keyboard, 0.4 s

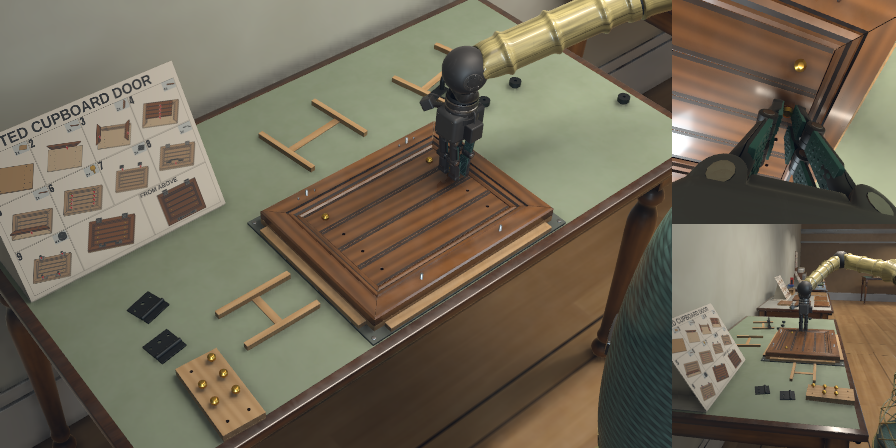R 244 1300 1479, 0 100 0, 78 0 62, 14. Base. Camera 1361, 1 70 71, 100 -1 0

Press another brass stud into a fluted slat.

> f9 x7
